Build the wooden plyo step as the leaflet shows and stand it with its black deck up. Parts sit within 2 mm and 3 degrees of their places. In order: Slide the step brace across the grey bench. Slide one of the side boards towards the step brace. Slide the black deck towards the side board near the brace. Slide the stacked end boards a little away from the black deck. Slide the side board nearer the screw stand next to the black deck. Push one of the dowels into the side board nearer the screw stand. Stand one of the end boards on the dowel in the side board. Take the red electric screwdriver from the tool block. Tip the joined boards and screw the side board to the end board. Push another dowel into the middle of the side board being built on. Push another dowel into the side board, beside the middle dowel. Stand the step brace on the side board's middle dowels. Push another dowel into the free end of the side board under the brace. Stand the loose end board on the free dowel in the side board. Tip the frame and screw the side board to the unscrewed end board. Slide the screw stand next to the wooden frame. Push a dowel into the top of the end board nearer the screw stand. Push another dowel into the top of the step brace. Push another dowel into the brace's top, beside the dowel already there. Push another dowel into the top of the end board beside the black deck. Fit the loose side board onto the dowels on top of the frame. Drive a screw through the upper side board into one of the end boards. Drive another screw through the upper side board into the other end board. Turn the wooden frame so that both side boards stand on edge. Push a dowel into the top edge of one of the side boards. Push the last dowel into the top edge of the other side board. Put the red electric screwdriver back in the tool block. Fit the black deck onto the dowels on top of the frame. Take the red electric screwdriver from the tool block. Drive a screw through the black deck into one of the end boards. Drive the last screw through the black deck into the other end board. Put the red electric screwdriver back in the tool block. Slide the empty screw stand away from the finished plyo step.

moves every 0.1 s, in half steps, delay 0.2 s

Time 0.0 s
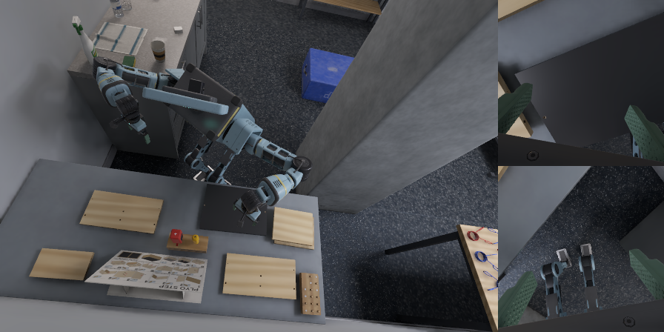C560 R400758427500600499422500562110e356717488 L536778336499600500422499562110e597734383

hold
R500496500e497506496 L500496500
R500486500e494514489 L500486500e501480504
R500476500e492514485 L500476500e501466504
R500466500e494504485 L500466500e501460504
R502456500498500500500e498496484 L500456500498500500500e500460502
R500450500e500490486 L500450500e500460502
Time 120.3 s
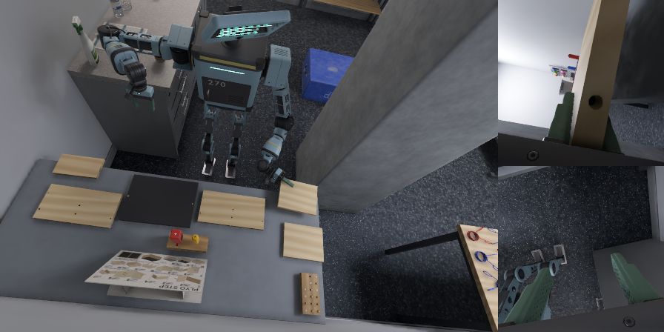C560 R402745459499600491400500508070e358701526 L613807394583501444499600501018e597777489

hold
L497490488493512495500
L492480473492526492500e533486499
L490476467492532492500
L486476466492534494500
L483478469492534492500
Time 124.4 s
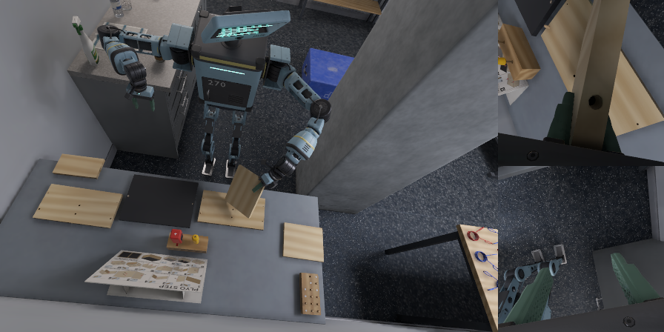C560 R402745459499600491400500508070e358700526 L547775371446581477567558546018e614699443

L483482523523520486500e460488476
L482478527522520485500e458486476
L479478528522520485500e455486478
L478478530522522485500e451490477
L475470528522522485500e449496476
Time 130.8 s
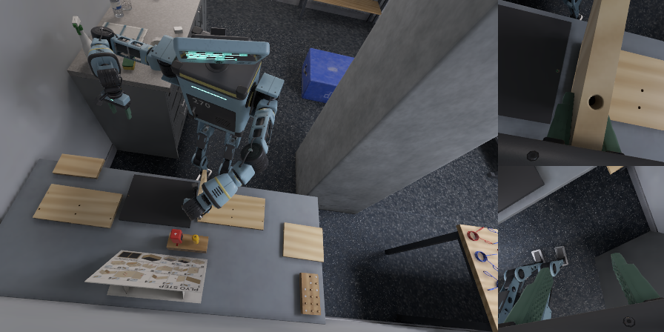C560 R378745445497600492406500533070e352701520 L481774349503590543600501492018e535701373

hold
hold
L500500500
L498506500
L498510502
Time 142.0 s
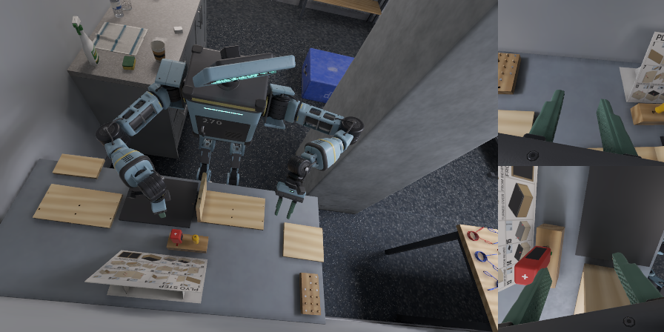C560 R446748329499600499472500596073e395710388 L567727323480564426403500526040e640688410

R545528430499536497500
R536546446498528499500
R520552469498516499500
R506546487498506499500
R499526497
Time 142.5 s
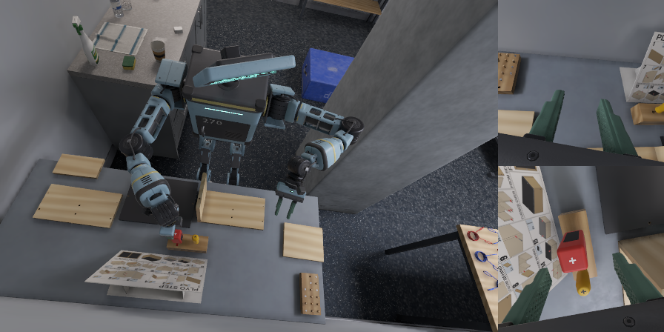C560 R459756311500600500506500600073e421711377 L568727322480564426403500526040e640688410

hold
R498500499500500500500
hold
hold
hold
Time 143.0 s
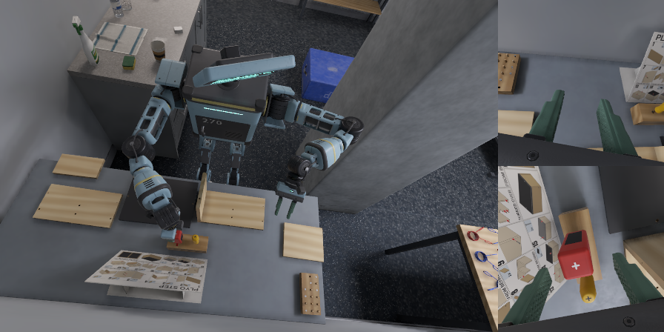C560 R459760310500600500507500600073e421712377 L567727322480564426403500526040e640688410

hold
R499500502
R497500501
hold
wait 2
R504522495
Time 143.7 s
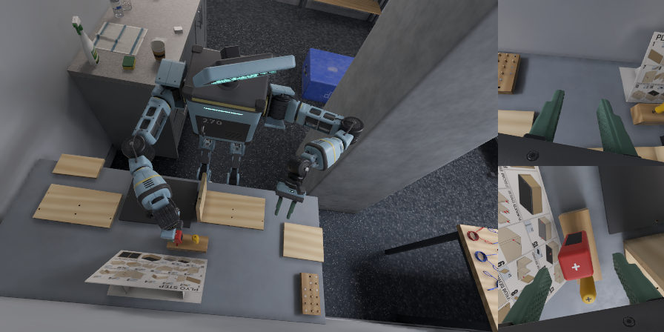C560 R459760310500600500507500600073e421712377 L567727322480564426403500526040e640688410

R507546490
R504560491
R503564493
R502566496
R501562498
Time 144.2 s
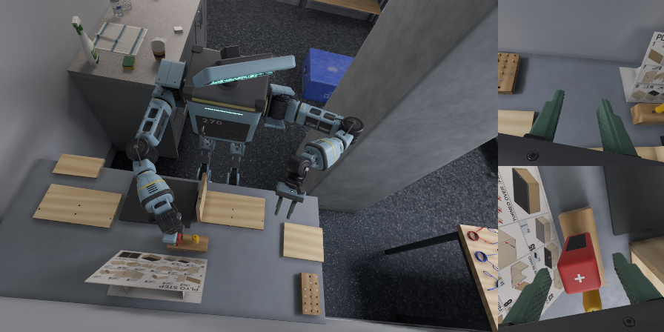C560 R460772308500600500507500600073e425717377 L567727322480564426403500526040e640688410

R502554501
R502544501
R500524500
R500508500
hold
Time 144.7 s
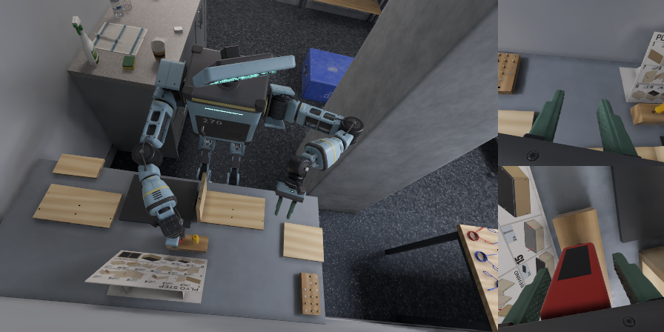C560 R460785308500600500507500600073e427723378 L567727322480564426403500526040e640688410

hold
R500500500500500500460
R500500500500500500460
R500500500500500500460
R498500499500500500460
R498500499500500500460
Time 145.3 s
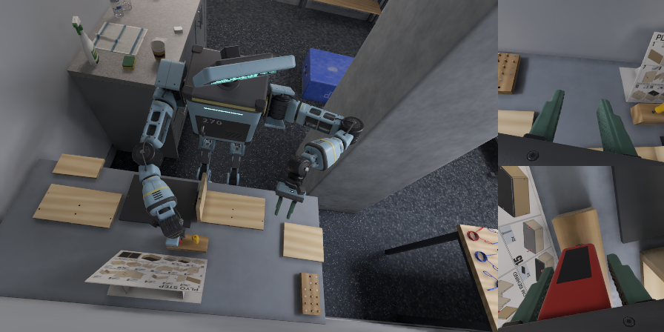C560 R460785308500600500507500600046e427723378 L567727322480564426403500526040e640688410

R500500500500502500490
R500496500500502500490
R500484500500500500490
R500464500
R500444500
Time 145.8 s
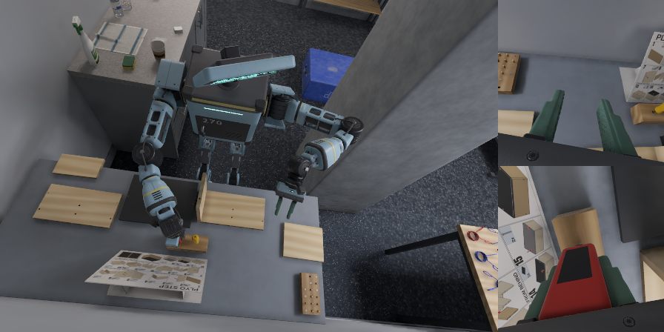C560 R460785308500600500508500600042e427723378 L567727322480564426403500526040e640688410

R500432500
R500422500
R501418498
R500432500
R500448500
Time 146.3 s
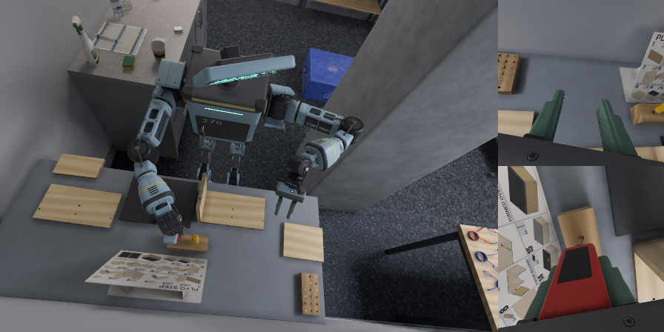C560 R460770308500600500508500600042e424716377 L567727322480564426403500526040e640688410

R498472499
R500490500
hold
hold
hold
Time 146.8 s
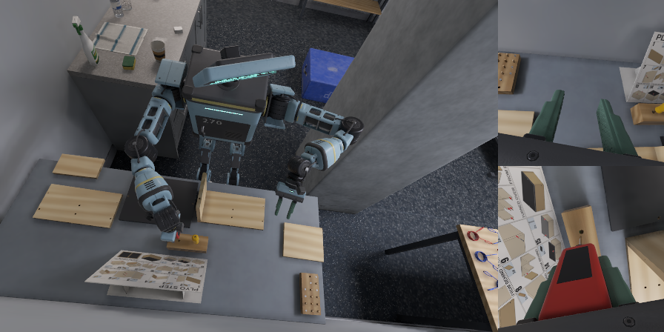C560 R460758308500600500508500600042e424711376 L567727322480564426403500526040e640688410

hold
hold
R502500501
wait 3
R500478500 L500480515
R500456500 L502458531
R500432500 L504438545
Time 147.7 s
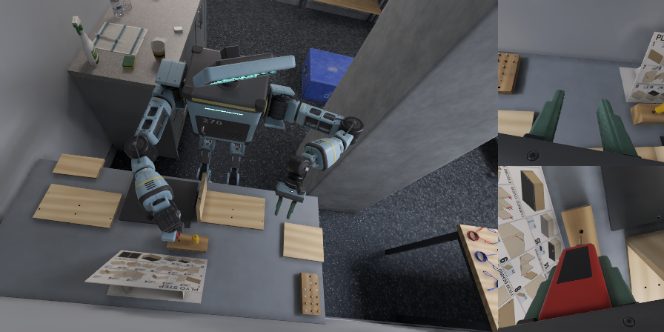C560 R460759308500600500508500600042e424711376 L567727322480564426403500526040e640688410

R499422502 L505428554
R500410500 L505418559
R500410500 L504418561e506488531
R500414500499500502500 L503416560e506484527
R500420500 L504414563e506492518
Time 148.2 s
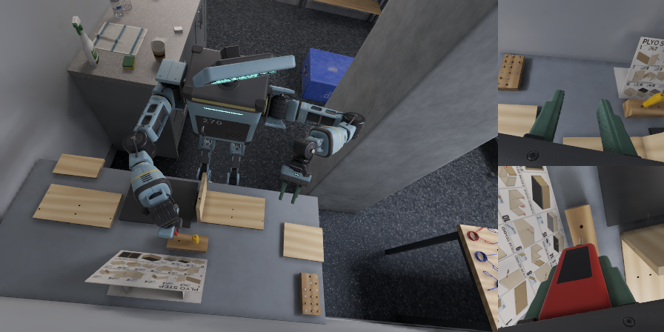C560 R460738308501600500508500600042e426698376 L569707337480564426403500526040e644686420

R502440501 L504418561502500501500e502494510
R503454499 L504416561e500490504
R500476500 L503418558e496482500
L503422554e494482493
L502438542
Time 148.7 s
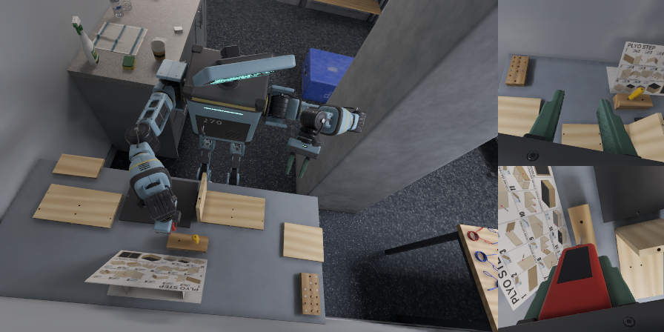C560 R460721308500600500508500600042e431689376 L570684354480564426403500526040e644683423

L503458529
L502478516
L500492504
hold
hold
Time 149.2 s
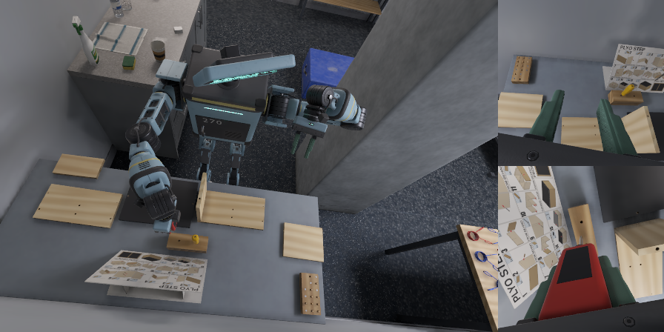C560 R460721308500600500508500600042e431689376 L571672362480564426403500526040e643680422

R500498500
hold
hold
L501500498
hold
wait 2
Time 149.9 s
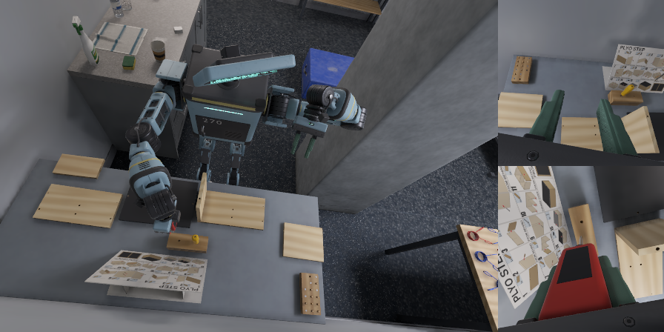C560 R460721308500600500508500600042e431689376 L571672362480564426403500526040e643680422

B500501502
B501502507
B503505515
B504508523
B505510530
B506513538
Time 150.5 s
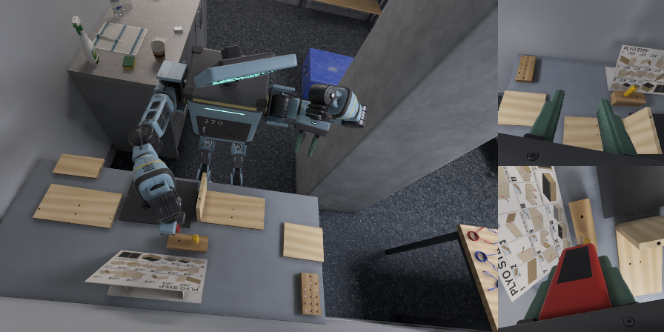C560 R466721306500600500504500600042e434689374 L575672364482564425403500523040e645680425

B507516544
B508518551
B509519557
B510521562
B511523566
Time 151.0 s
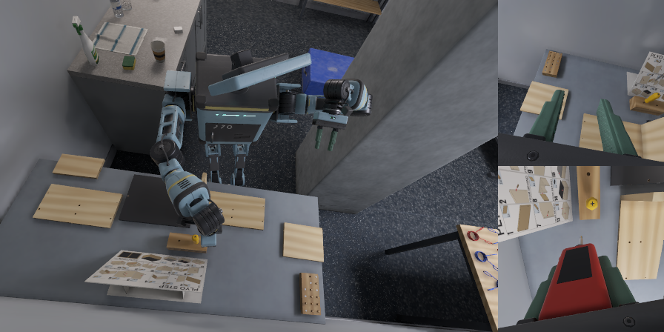C560 R500721298500600500488500599042e455689360 L598672372495564423400500506040e656680443

B511525572
B511526575
B512527577
L500500503 B512528579
B512528581
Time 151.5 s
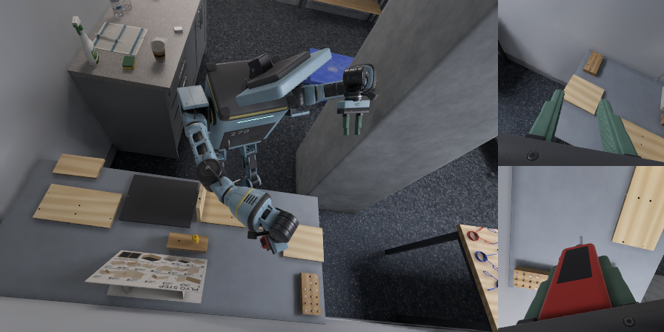C560 R564721297500600500459500591042e506689343 L635672398518564425403500476040e669680485

B512528581
B512528581
B512528580
B512528579
B512527576
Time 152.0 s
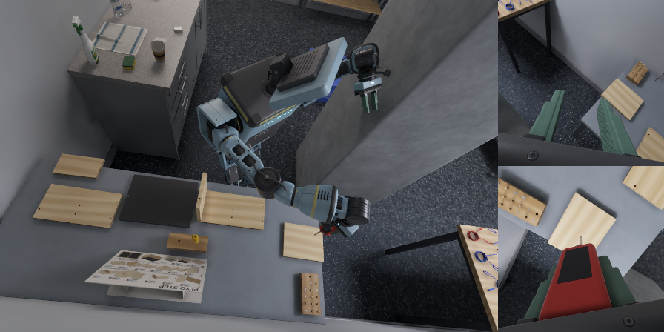C560 R626721316500600500433500574042e557689342 L663672434540564435415500448040e668680528

B511525573
B510524569
B510522564
R498496500 B509520558
B508518553
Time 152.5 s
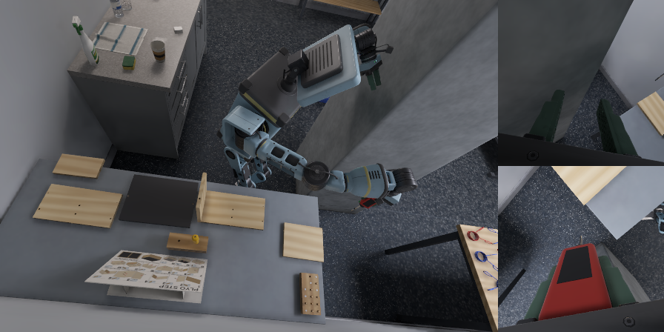C560 R674721349500600500415500553042e600689355 L677672472556564448432500426040e657680564

B508516547
B507513540
B505511533
B504509525
B503506517
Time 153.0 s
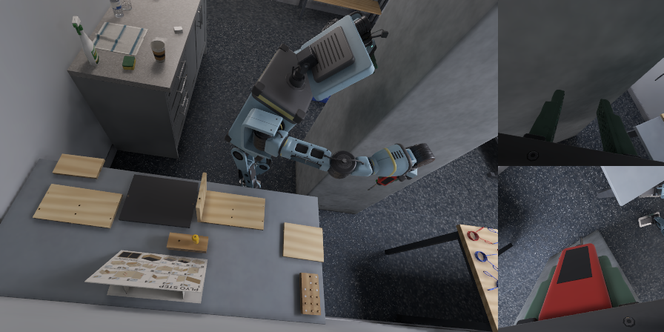C560 R697721374500600500408500538042e622689366 L681672496564564458445500416040e647680581

B502503510
hold
hold
hold
hold
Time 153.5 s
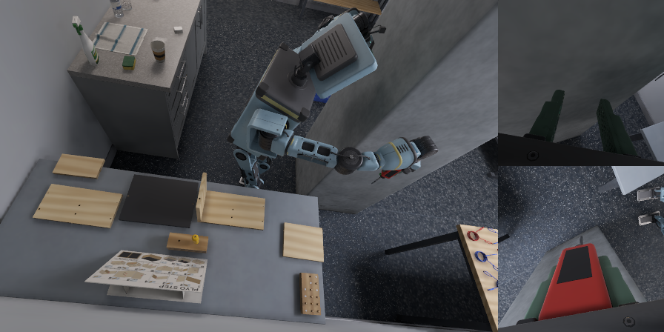C560 R703721381500600500406500534042e630689372 L681672503566564461449500414040e642680588

hold
hold
hold
hold
E489498
E466494
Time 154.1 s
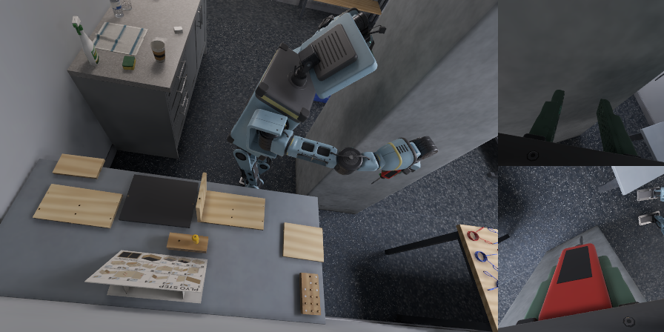C560 R703721381500600500406500534042e630689371 L681672502566564461449500414040e642680588

E434489
E402484
E376480
E359477
E351475
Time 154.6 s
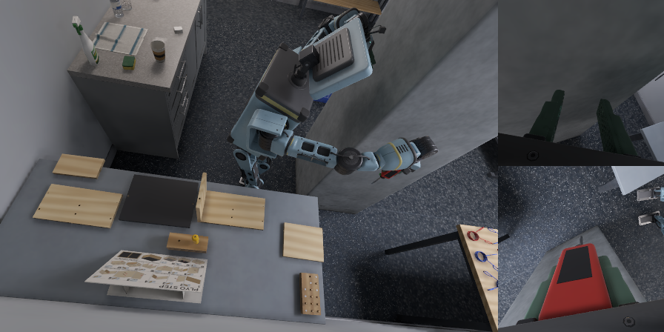C560 R703721381500600500406500534042e630689371 L681672502566564461449500414040e642680588

E355476
E368478
E391482
E423487
E457493
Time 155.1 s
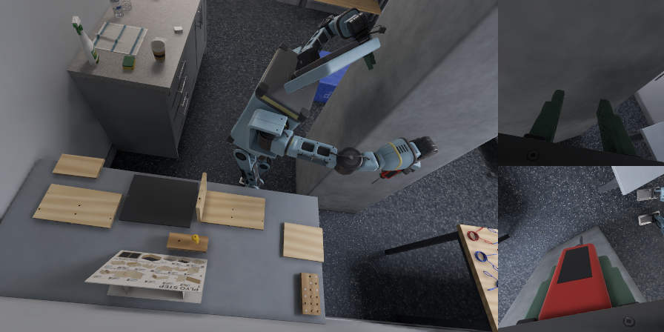C560 R703721381500600500406500534042e630689371 L681672502566564461449500414040e642680588

hold
hold
hold
hold
hold
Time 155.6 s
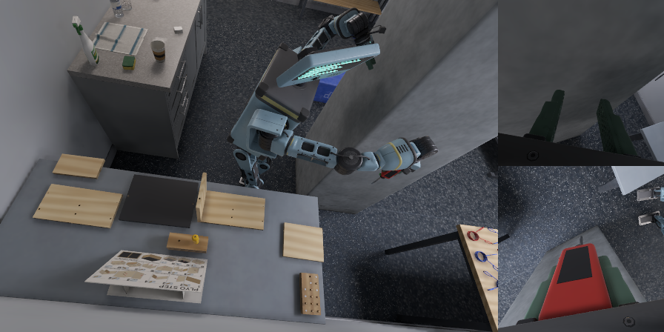C560 R703721381500600500406500534042e630689371 L681672502566564461449500414040e642680588

hold
R486506478500504500500
R471514456500510500500
R462522439500512500500e463512426
R457522435500512500500e457510426
R453524429502514501500
R449530422502516501500
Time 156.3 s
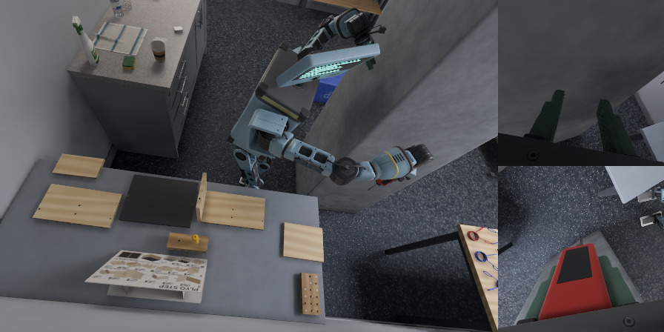C560 R695726369501600499409501542042e622692357 L681672502566564461449500414040e642680588

R448528420500518500500
R447528417500518500500
R448528420500516500500
R449528422499516502500
R448528420499518502500
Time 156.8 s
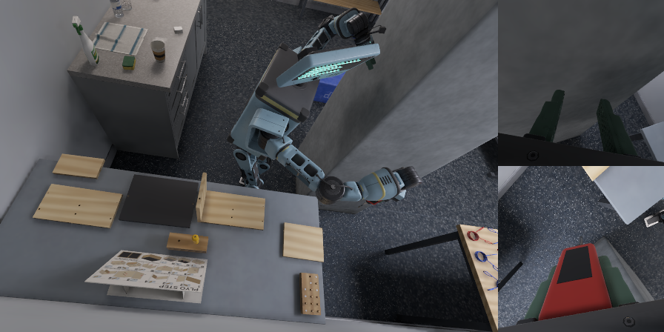C560 R682733349500600500416500555042e610698341 L681672502566564461449500414040e642680588

R449528418500516500500
R448528420500516500500
R448528420500516500500
R448528420500516500500
R450528421500518500500
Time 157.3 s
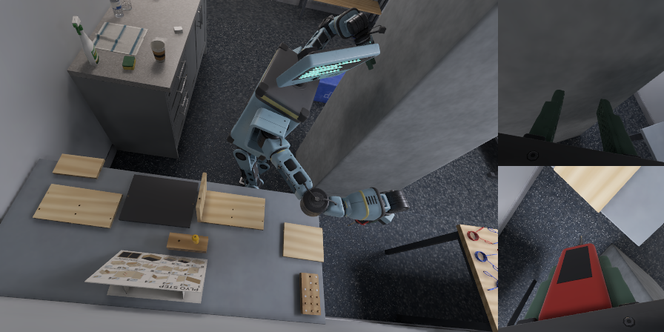C560 R668742327500600500426500567042e594703330 L681672502566564461449500414040e642680588

R450528421500518500500
R448528420500516500500
R447528419500516500500
R448528420499516502500
R450528421497516501500
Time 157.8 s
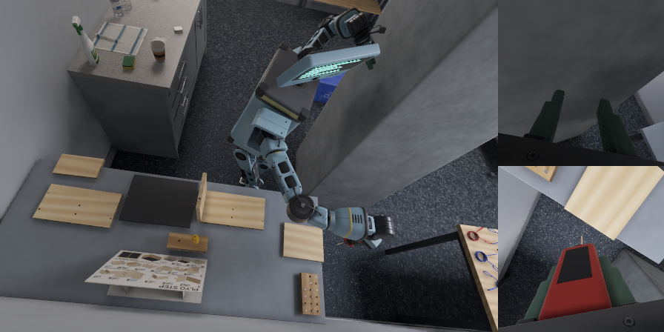C560 R652751302500600501439500579042e579707323 L681672502566564461449500414040e642680588

R448528420498518499500
R448528420500518500500
R451530423500516500500
R458542433498512499500
R467552448497510501500
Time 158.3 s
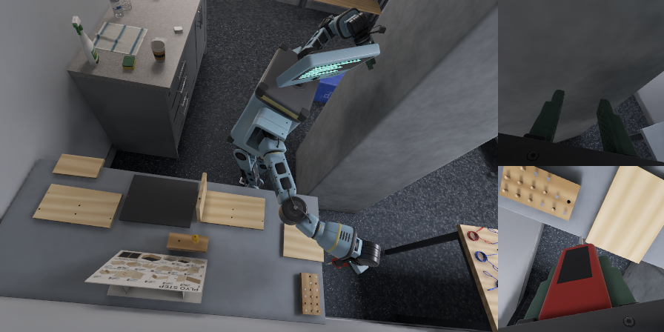C560 R638760280500600500453500588042e574709322 L680672502566564461449500414040e642680588

R480550471499506502500
R494542493500502500500
R500522500
hold
hold
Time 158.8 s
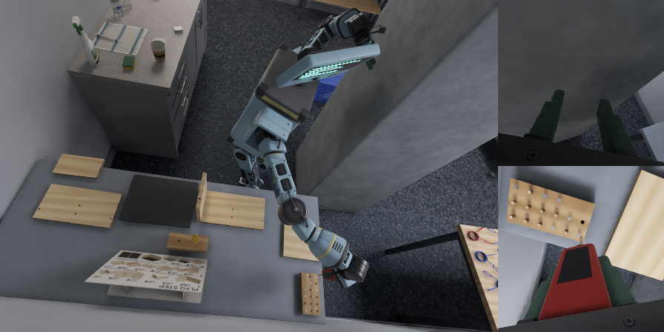C560 R633772273500600500457500590042e575712323 L681672502566564461449500414040e642680588

hold
R505508498
R509514495
R508510497
hold
hold
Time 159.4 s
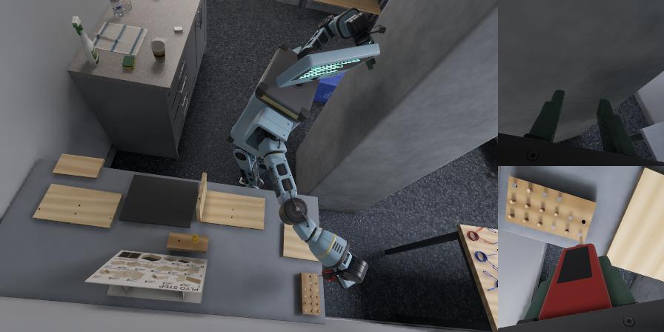C560 R635774272500600500457500590042e578714324 L681672502566564461449500414040e642680588

hold
hold
R500504500
R500510500
R500512500
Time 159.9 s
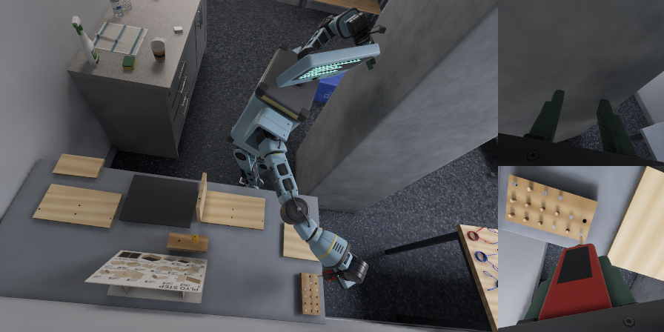C560 R635774272500600500457500590042e578714324 L681672502566564461449500414040e642680588

R498510499
R498508499
R500510500
R500510500
R500512500
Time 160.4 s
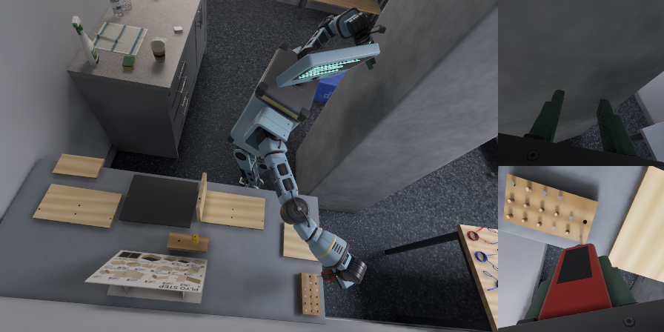C560 R634777272500600500457500590042e579715324 L680672503566564461449500414040e642680588

hold
hold
R498512499
hold
hold
